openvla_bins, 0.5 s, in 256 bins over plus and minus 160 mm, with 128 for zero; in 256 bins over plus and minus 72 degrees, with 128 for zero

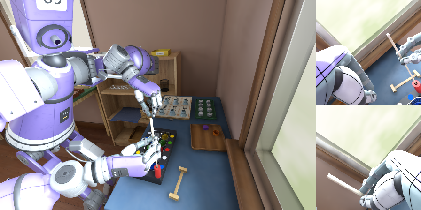R -16 108 421, 55 -42 72, 83 23 -50, 2, tips 15 38 124, 24 54 125, 7 55 125, -10 42 57. L -24 29 497, 16 89 42, -88 -6 47, 0, tips 15 -38 124, 16 -55 126, 6 -43 74, -10 -40 66. Base. Camera 492, -8 -88 -46

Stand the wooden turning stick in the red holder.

129 133 132 127 128 128 0 128 128 128 128 128 128 128 127 127 128 128 128 128 128 128 128 128 128 0 128 128 128 128 128 128 128 128 128 128 128 128 128 128 128
